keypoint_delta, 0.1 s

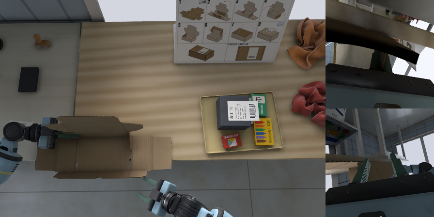R -74 1007 -22, -73 60 33, -40 1 -92, 49. L -331 981 172, 98 21 0, -1 5 100, 2. Base. Camera 1023, 0 96 27, 100 0 0

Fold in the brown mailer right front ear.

R497498531499498508493499485 L500502500499500496499500505 B500500500
